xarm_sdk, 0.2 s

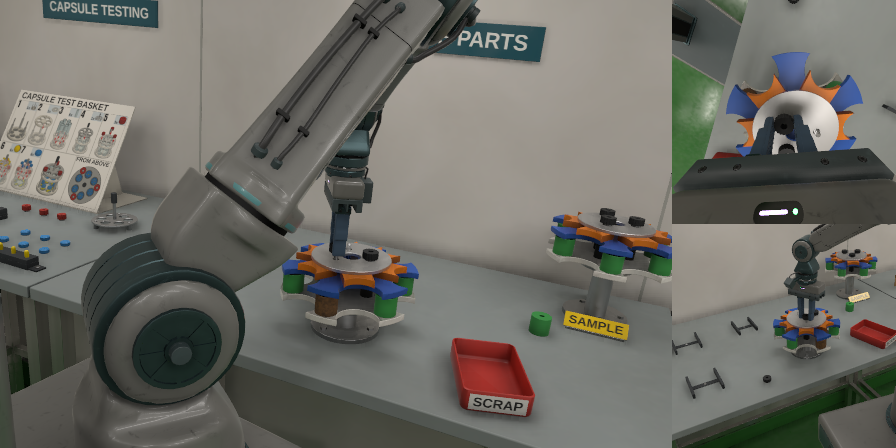R 531 105 159, 0 1 -100, 78 62 1, 26. Base. Camera -242 -330 476, 83 47 -30, 52 -85 8
arm.set_servo_cartesian([531.4, 104.6, 159.1, 179.5, -0.5, 128.6])
arm.set_gripper_position(199)
base.move(0.0, 0.0, 0.0)

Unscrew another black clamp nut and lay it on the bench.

arm.set_servo_cartesian([531.4, 104.7, 162.0, 179.2, 0.1, 159.1])
arm.set_gripper_position(0)
